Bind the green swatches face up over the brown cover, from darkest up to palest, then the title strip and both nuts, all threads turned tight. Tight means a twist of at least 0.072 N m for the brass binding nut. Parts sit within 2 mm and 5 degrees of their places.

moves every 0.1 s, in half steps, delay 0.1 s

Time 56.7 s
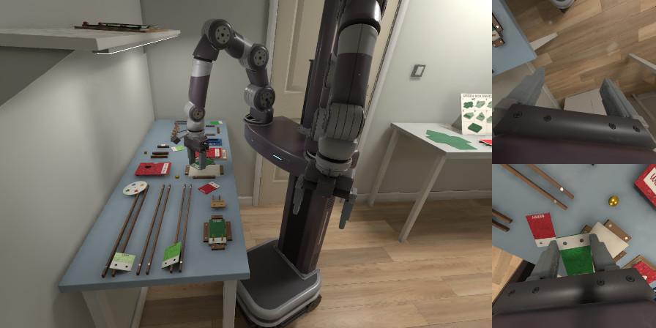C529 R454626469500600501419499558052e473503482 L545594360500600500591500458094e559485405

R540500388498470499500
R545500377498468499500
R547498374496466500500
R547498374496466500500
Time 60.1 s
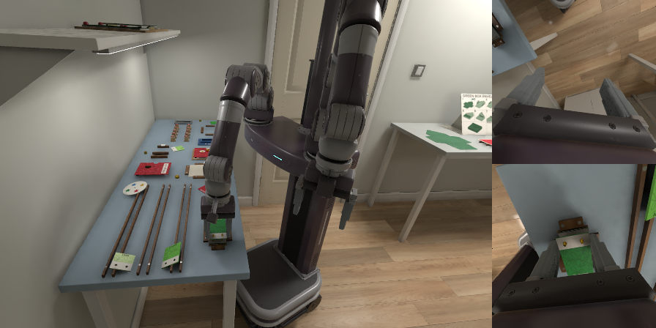C529 R484638387500600500401500487052e496532435 L545594360500600500591500458094e559485405

R501510503
R501514503
R501514503
R501510503
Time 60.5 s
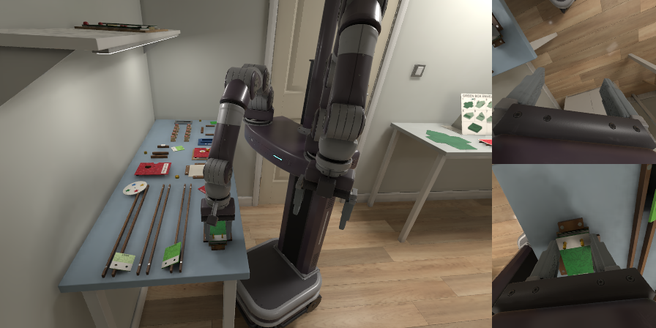C529 R484640387500600500401500487052e496534435 L545594360500600500591500458094e559485405

R500504500500500500511
hold
R501500503
hold
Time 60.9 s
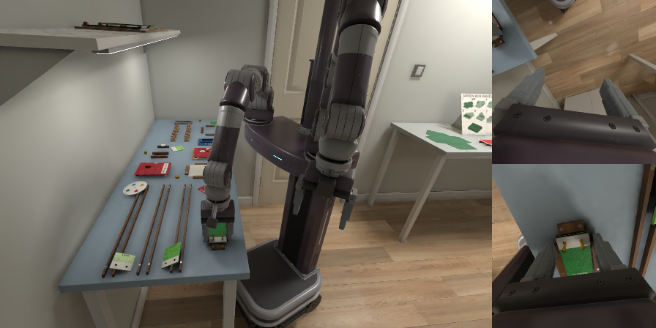C529 R484641386500600500401500487063e496535434 L545594360500600500591500458094e559485405

R501498503
hold
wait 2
R501484503
R501468503
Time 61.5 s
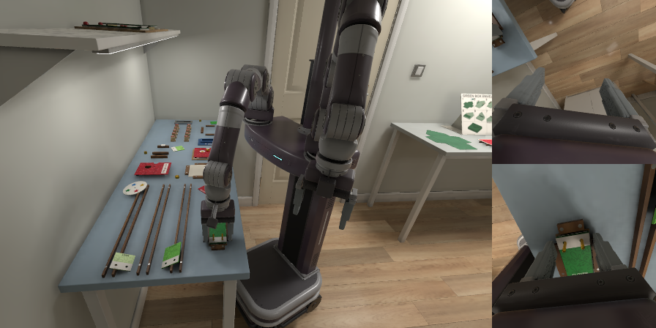C529 R484641386500600500401500487063e496535435 L545594360500600500591500458094e559485405

R496450507
R492442516500496500500
R480442532500492500500
R467452555500486500500
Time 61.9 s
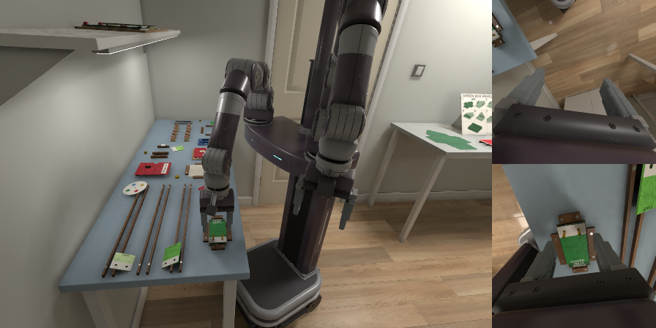C529 R483631388500600499401500485063e496528437 L545594359500600500591500458094e559485405

R454470580500478500500
R445486602501472498500
R440496616503470499500
R442498624502468501500
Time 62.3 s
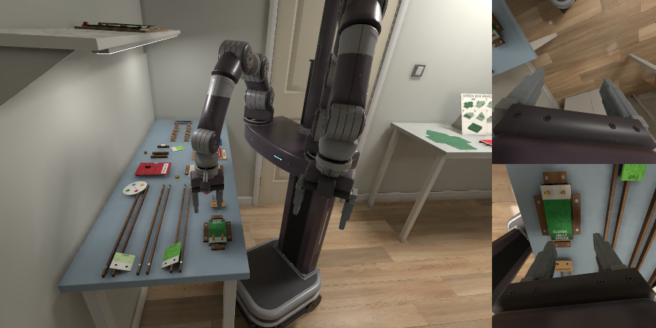C529 R472626405500600499405500469063e491517446 L545594360500600500591500458094e559485405

R447498628500468500500
R452498631500468500500
R457500631502468501500
R462500635503466499500
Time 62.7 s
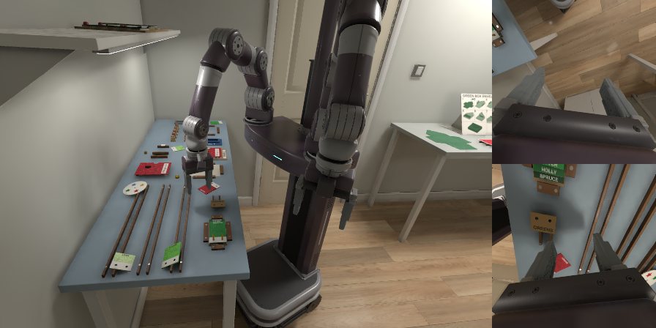C529 R461626431500600498414499449063e483510459 L545594360500600500591500458094e559485405

R468500636503466499500
R472500637502468501500
R477500637502468501500
R481498637502468501500
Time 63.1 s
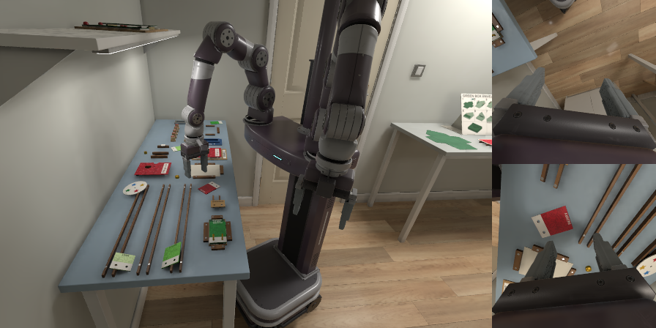C529 R454626459500600499429499430063e476505474 L545594360500600500591500458094e559485405

R489498637502468501500
R492500639502468501500
R497500638503468499500
R502500639503466499500
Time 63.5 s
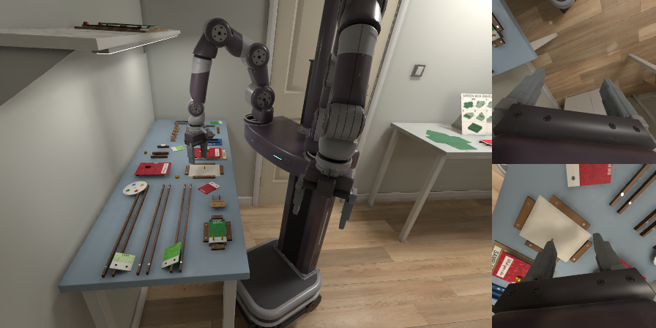C529 R451626487500600498447499415063e471503492 L545594360500600500591500458094e559485405

R507500637502466501500
R512500638502468501500
R516500638502468501500
R522500637503468499500
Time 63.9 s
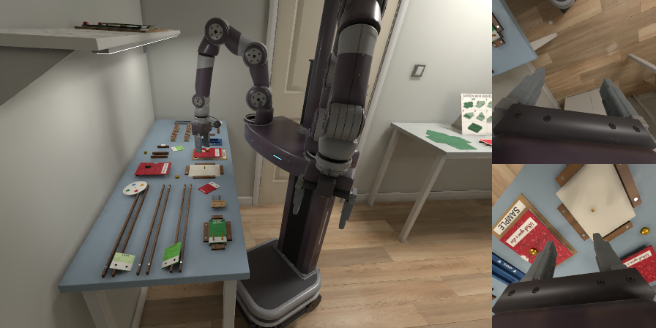C529 R452626515500600498468498405063e471502511 L545594360500600500591500458094e559485405

R526500635503468499500
R530500635503466499500
R535500636503466499500
R540500635503468499500
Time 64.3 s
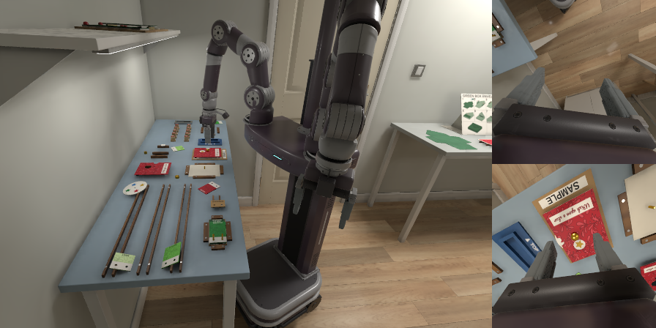C529 R457626543500600498491498400063e475503530 L545594360500600500591500458094e559485405

R544500632504468500500
R548500630504468500500
R553500626503468499500
R556500621501468498500
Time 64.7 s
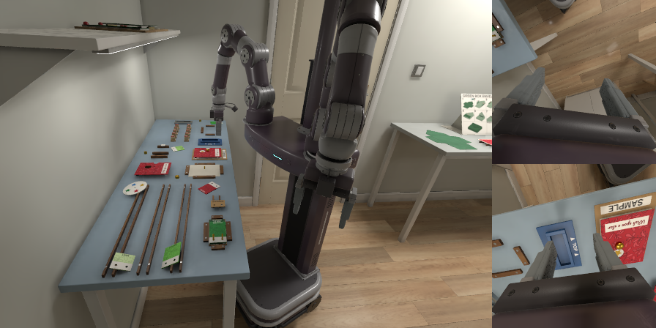C529 R466626570500600499514499401063e483506545 L545594360500600500591500458094e559485405

R551500603503472499500
R545500583503478499500
R533500556503486499500
R521498535503490499500
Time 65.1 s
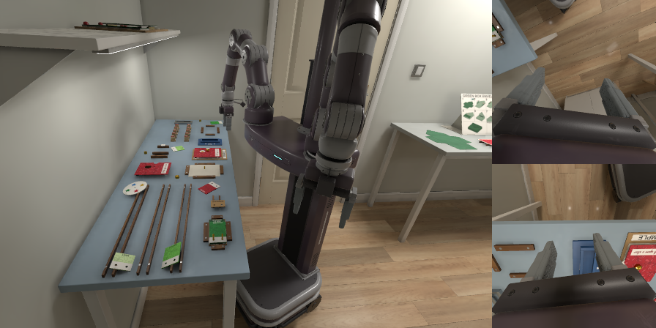C529 R476626590500600499532499405063e491510557 L545594360500600500591500458094e559485405

R509498515
R504500505
hold
hold
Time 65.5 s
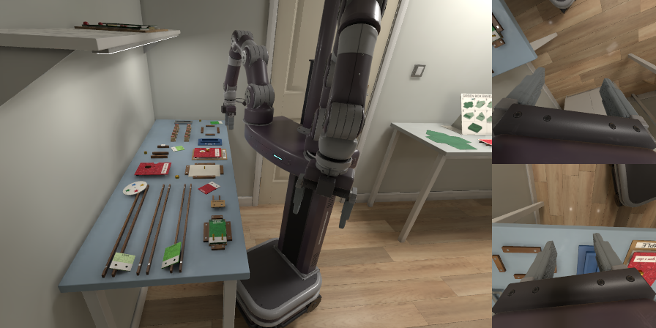C529 R478626594500600500535500406063e492511559 L545594360500600500591500458094e559485405

hold
hold
R499498497
hold
R499498497
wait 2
B500499500
B498492499
B495479497
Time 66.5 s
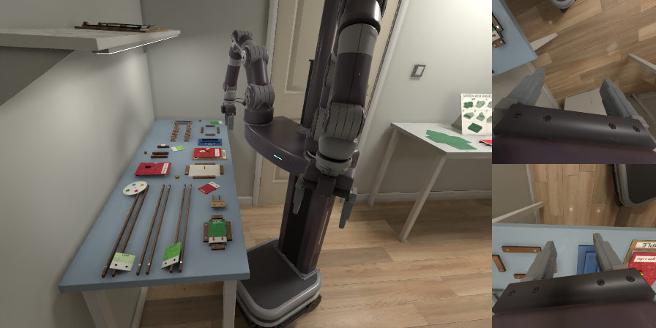C529 R477626593500600500535500406063e492511559 L545594360500600500591500458094e559485405

B492463495
B490451493
B489444493
B488443492
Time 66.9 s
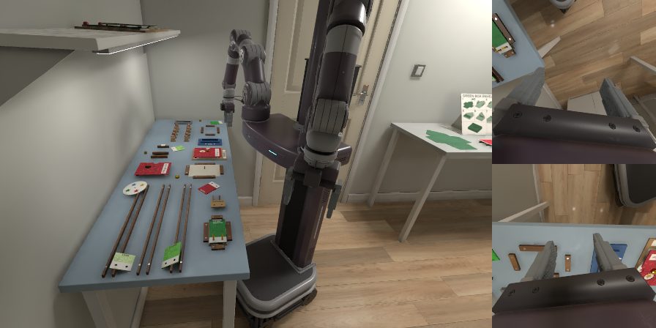C529 R474626607500600500534500406063e488511572 L539594372500600500590500457094e553485418

B489447493
B491456494
B493468496
B496484498
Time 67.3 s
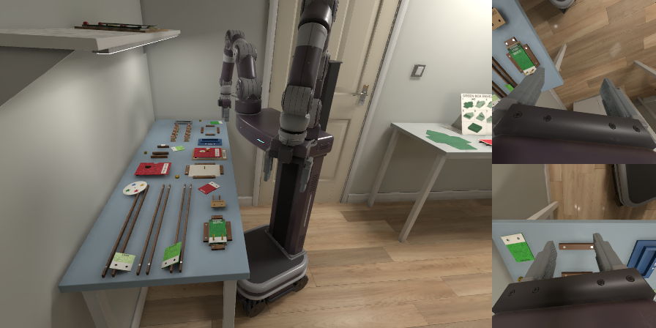C529 R469626631500600500532500405063e482511594 L529593395500600499590500455094e544485439

hold
hold
hold
hold
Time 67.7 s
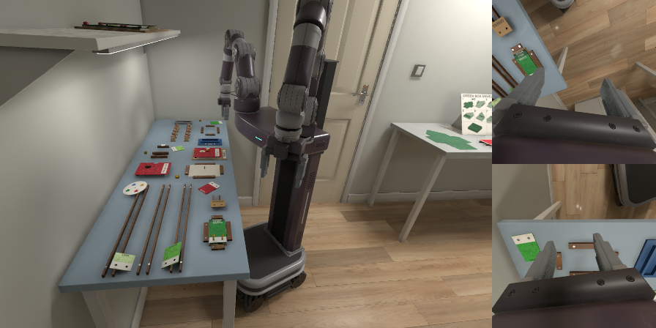C529 R468626634500600500531500405063e482510598 L528594399500600500589500455094e543485442

hold
hold
hold
hold
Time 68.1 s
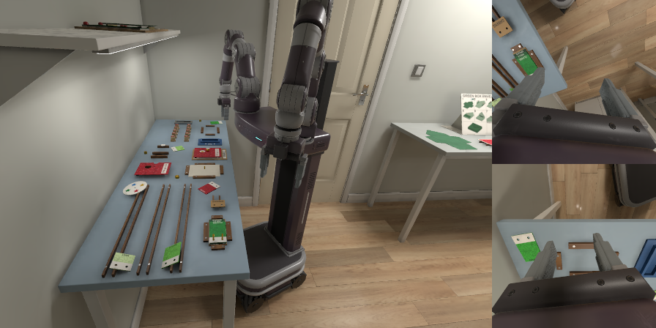C529 R468626634500600500531500405063e482511599 L527594399500600500589500455094e543485443

R495498504
R488498519
R476502537
R465506551
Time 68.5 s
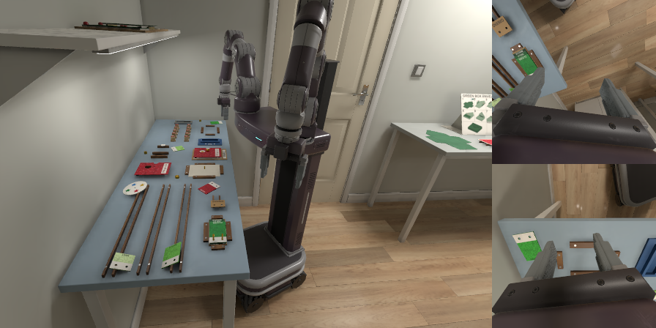C529 R467626636500600500531500405063e481512599 L527594398500600500589500455094e543485443

R455514566
R448518578502502501500
R451520573
R459520561
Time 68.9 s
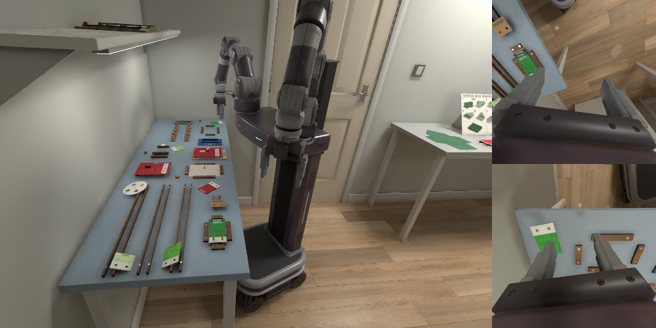C529 R458629649500600500531499405063e476521606 L527594398500600500589500455094e543485443

R470516543
R481510526
hold
R499498502
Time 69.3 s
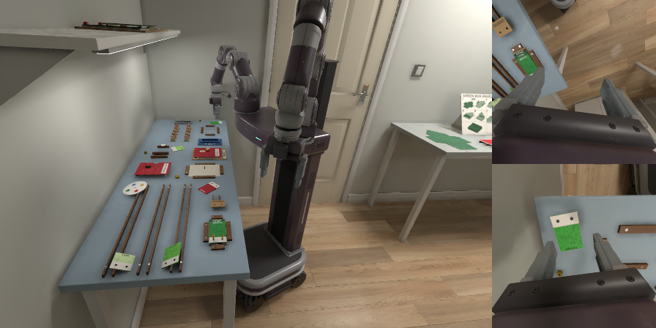C529 R452632658500600500530499405063e473530611 L527594399500600500589500455094e543485443

R500498500
hold
R498500499
R491510499
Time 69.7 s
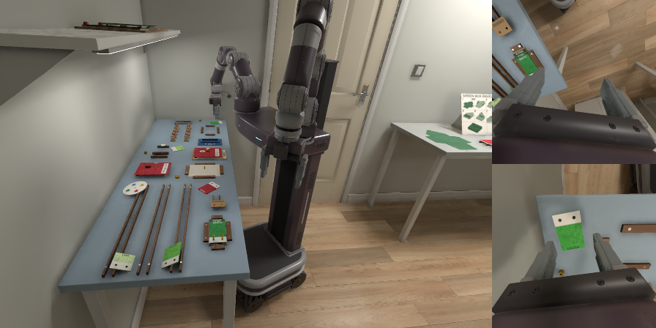C529 R451632659500600500530500405063e473531611 L527594398500600500589500455094e543485443

R483520501
R480530502501500498500
R482534503
R488536500
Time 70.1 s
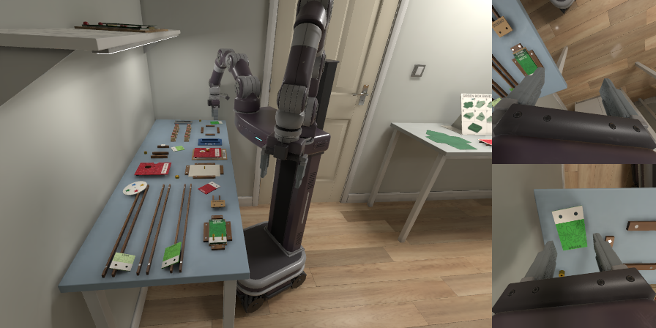C529 R448637660501600500530500405063e470535612 L527594398500600500589500455094e543485443

R496532500
R501522498
R501512498
R501504498
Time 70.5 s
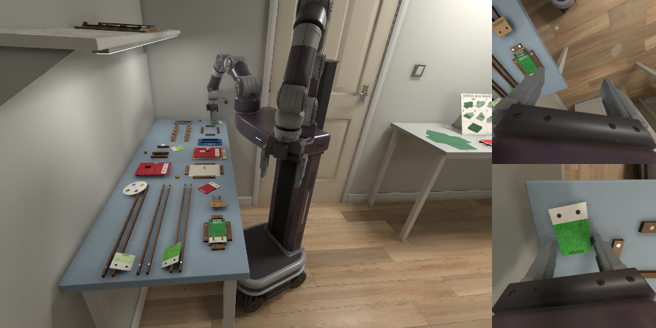C529 R446644660501600500531500405063e469541613 L527594398500600500589500455094e543485443

hold
hold
R501500498500500500484
hold
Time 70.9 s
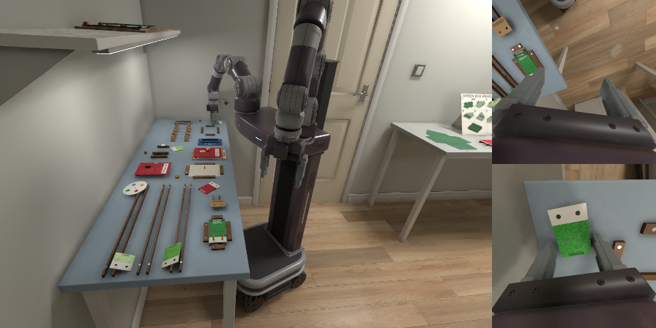C529 R446644660501600501530501405063e469541613 L527594398500600500589500455094e543485443

hold
hold
hold
R501500498500500500493
R501500498500500500504
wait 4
R501486498
R499468497
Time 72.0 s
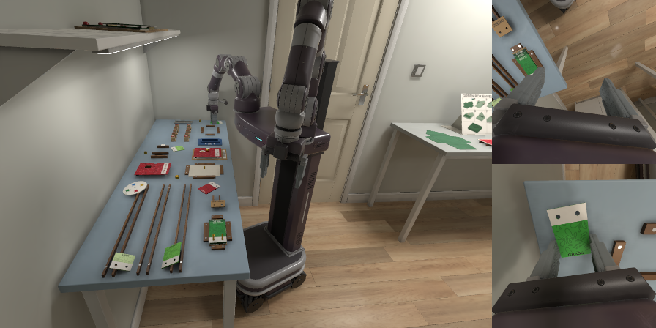C529 R446644660500600501531501405051e469541613 L527594398500600500589500455094e543485443

R496446491500504500500
R493434481498506499500
R485432460498512499500
R476440437500520500500
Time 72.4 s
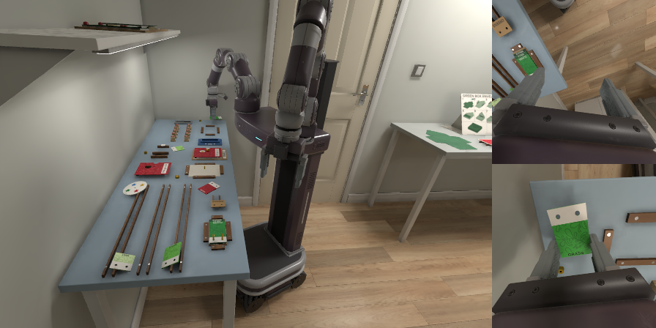C529 R445635658500600501528501404051e469533611 L527594398500600500589500455094e543485443

R465458409500528500500
R462478388498534499500
R463492372498538499500
R468496368497538501500
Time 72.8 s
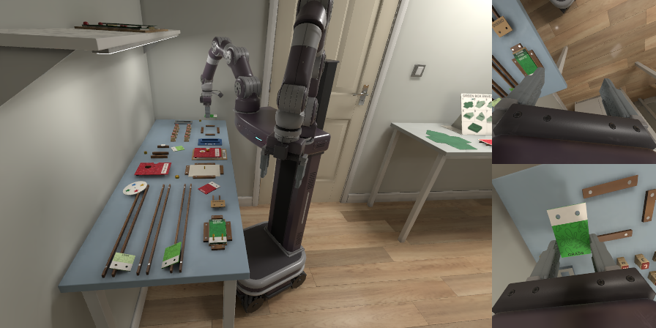C529 R438626638501600502506502400051e466520600 L527594398500600500589500455094e543485443

R473498364497540501500
R477498365497540501500
R482498361498540499500
R488498362498540499500
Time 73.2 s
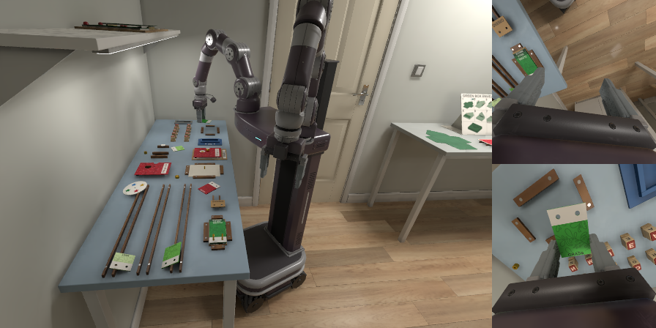C529 R433626614501600501481501402051e461512586 L527594398500600500589500455094e543485443

R494498364497540501500
R499498364499540502500
R503498365499540502500
R510500362497540501500
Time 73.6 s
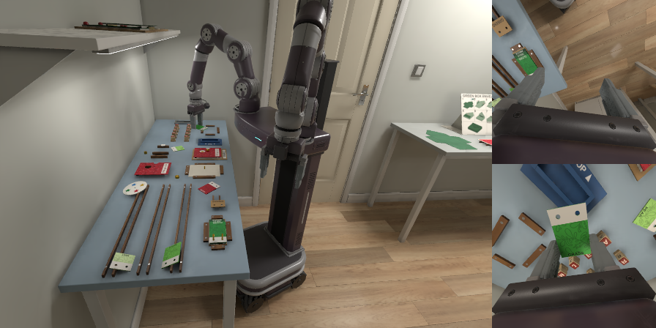C529 R432626586501600501454501411051e458506570 L527594398500600500589500455094e543485443

R514500362497540501500
R519500365498540499500
R524498366498540499500
R528498366497540501500
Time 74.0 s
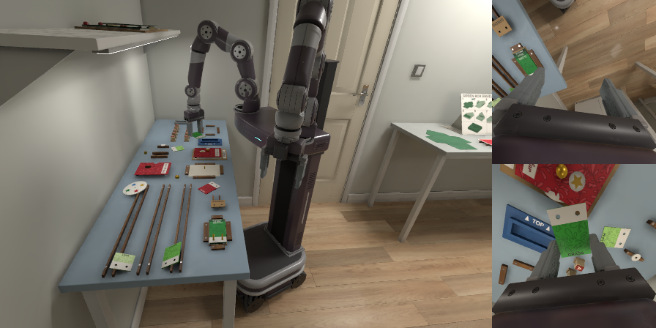C529 R435626554501600502428502430051e457503553 L527594398500600500589500455094e543485443

R534500368497540501500
R538500370497540501500
R542500370497540501500
R547498371497540501500
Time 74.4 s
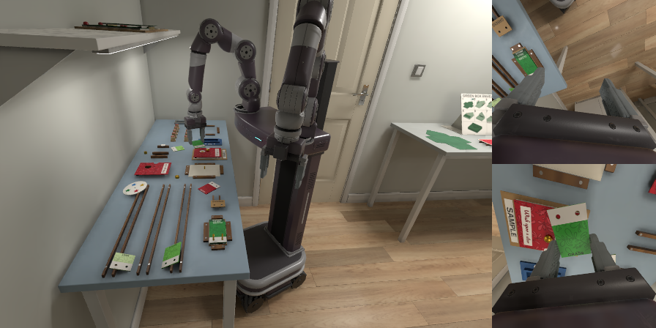C529 R442626527500600501411501454051e460502534 L527594398500600500589500455094e543485443

R550498373498540499500
R555500376498540499500
R558500378497540501500
R560500384497538501500
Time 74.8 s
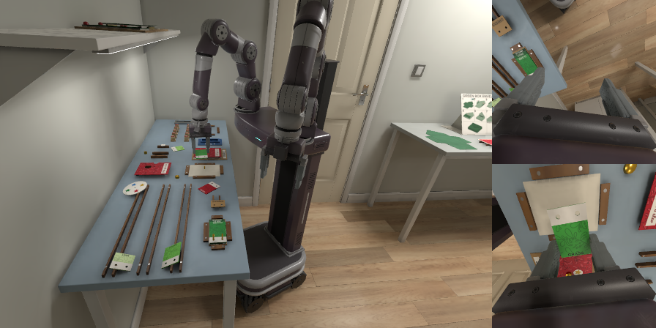C529 R453626501500600502402500481051e467503516 L527594398500600500589500455094e543485443

R554500400498532499500
R549500420497526498500
R535500444497520498500
R521500466498512499500
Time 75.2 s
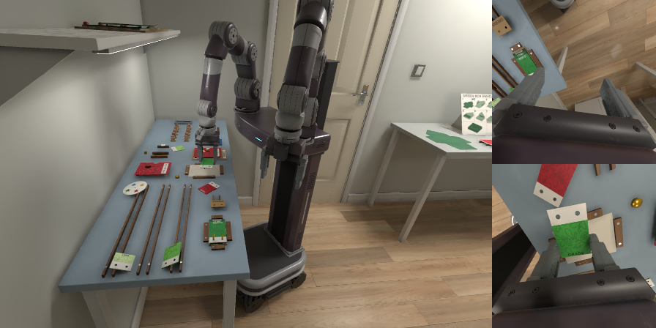C529 R463626483500600501400500500051e476504504 L527594398500600500589500455094e543485443

R510500485498506499500
hold
hold
hold
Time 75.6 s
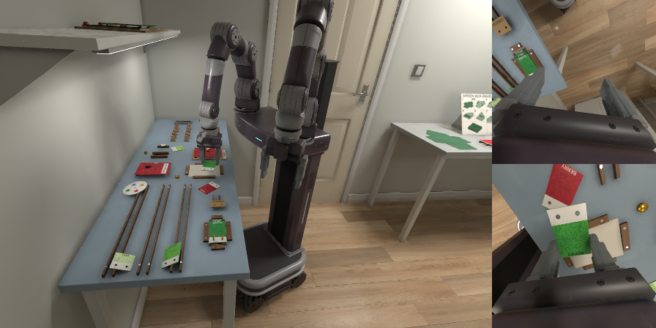C529 R466626478500600500400500506051e478505502 L527594398500600500589500455094e543485443

hold
hold
R500498504
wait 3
B501502501
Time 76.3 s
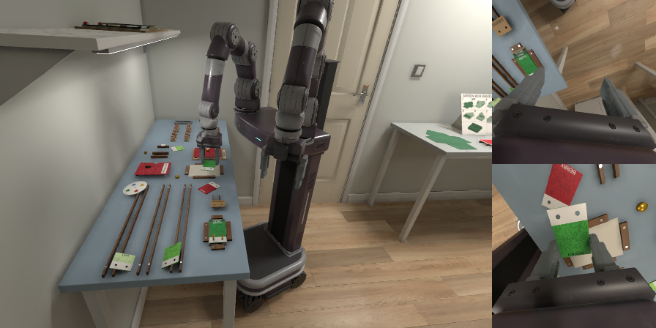C529 R465626478500600500400500506051e478505502 L527594398500600500589500455094e543485443

B505509504
B510519508
B516530512
R503500492502500501500 B521539515
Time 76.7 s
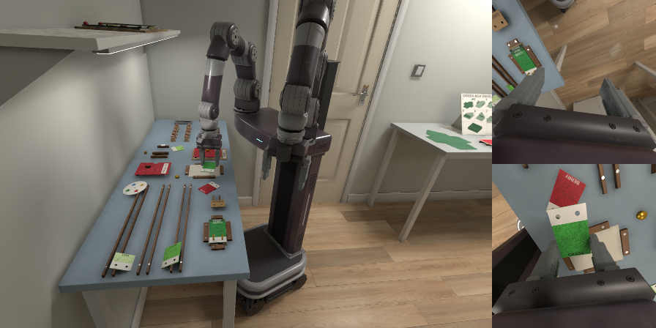C529 R466626473501600499400501505051e478505497 L529593393500600499590500457094e544485439

R502500494 B525547518
B528553521
B530558524
B531560525
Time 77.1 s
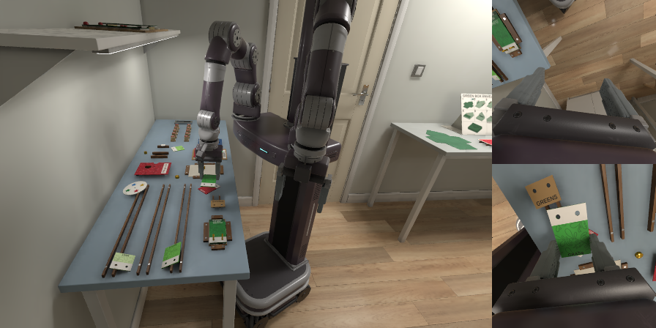C529 R469626449500600500400500500051e480505473 L536594372500600500592500461094e549485418

B531561525
B531559524
B530556522
B527551520
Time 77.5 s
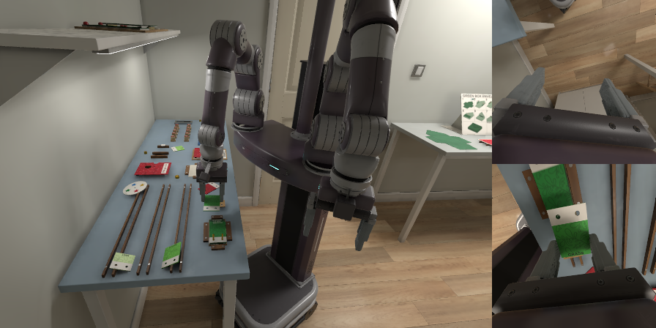C529 R477626411500600501400500492051e485505441 L550594340500600500595500468094e557485390

B523545518
B519536515
B514527511
B509517507
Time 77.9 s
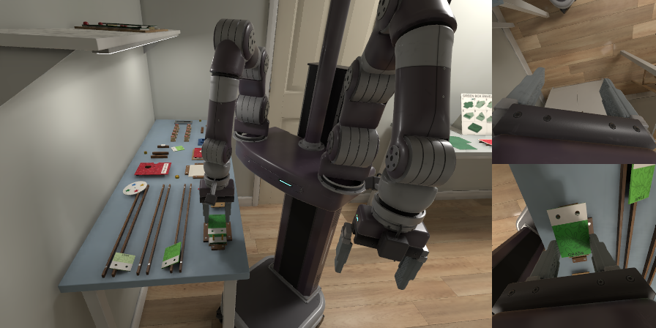C529 R483626388500600501401500487051e491505417 L560594321500600500596500473094e565485370

hold
R500498504
hold
hold
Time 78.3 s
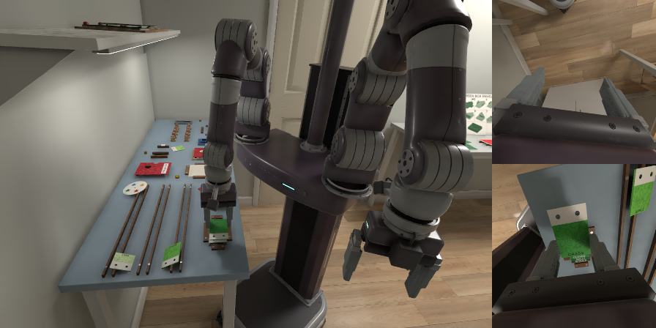C529 R484626386500600500401500486051e492505411 L561594319500600500596500474094e567485366

hold
hold
hold
hold
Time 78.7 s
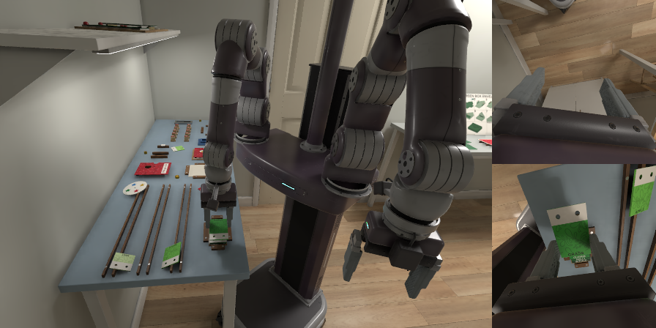C529 R484626385500600500401500486051e492505411 L561594318500600500597500474094e567485366

R500498504
R498500515
R496500528
R494500551
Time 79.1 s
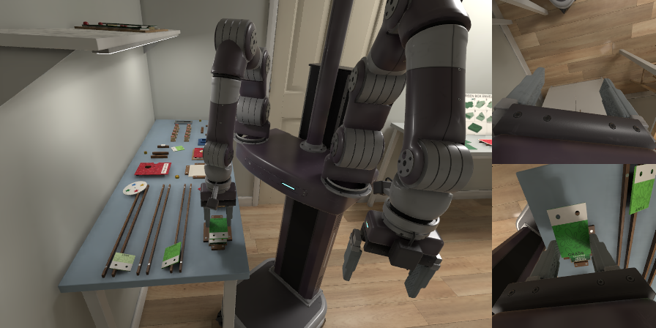C529 R484626387500600500401500486051e492505411 L561594319500600500597500474094e567485366

R491500566
R492500561
R494500543
R496500521
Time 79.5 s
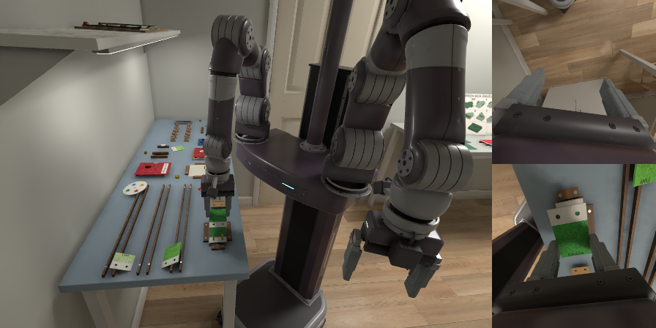C529 R482627398500600500401500486051e490503416 L561594319500600500597500474094e567485366

hold
hold
hold
R502514494
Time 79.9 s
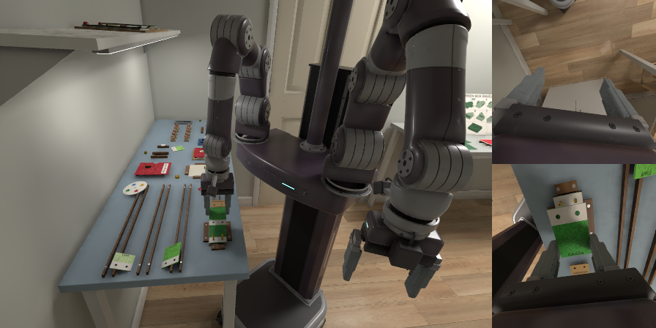C529 R482627400500600500401500486051e489503417 L561594319500600500597500474094e567485366

R502528489
R502534489501498498500
R501530491
R500522496
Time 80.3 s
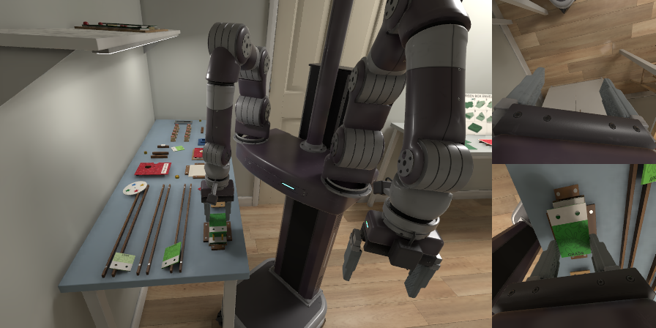C529 R482632397501600501401501486051e488507413 L561594319500600500597500474094e567485366

R500514500499500502500
R501510503
R501510503
R501510503
